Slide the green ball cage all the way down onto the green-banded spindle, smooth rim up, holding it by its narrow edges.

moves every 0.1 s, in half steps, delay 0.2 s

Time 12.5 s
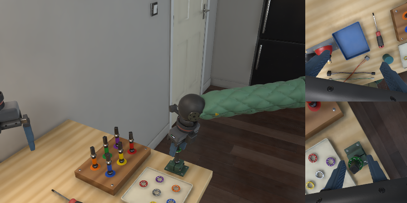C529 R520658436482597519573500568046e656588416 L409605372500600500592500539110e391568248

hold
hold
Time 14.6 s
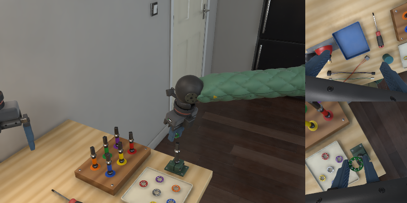C529 R516641436482597519573500568029e654581416 L410605372500600500592500539110e391567248

R390496515 L502496498
R392496517
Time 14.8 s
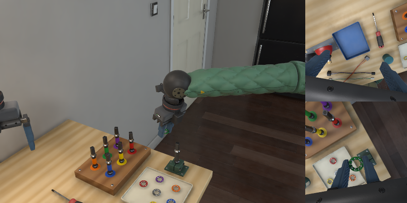C529 R506639438483597518573500568029e645579417 L409605372500600500592500539110e391567248

R392496517
R390496517 L506494498
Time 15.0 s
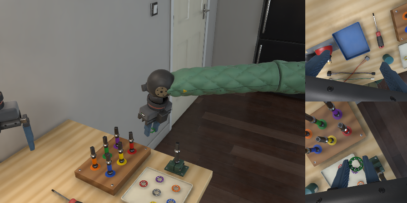C529 R494639440483597518573500568029e633579417 L409605372500600500592500539110e391567248

R388498517
R388500517
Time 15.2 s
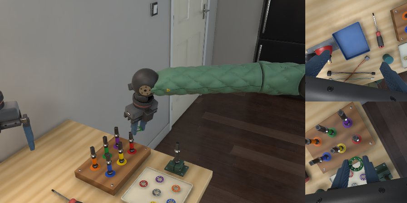C529 R482639442483597518573500568029e621579416 L409605372500600500592500539110e391567248

R398508515
R410516513
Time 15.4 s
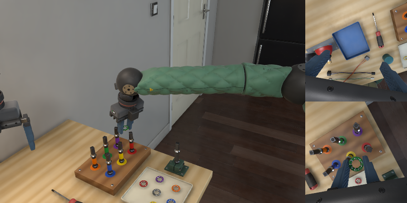C529 R470639444483597518573500568029e608580414 L409605372500600500592500539110e392567248

R442522509
R472524504
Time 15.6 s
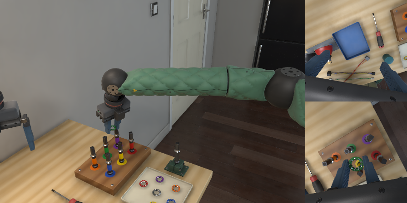C529 R459640446483597518573500568029e596582412 L409605372500600500592500539110e392567248

R494514502
hold
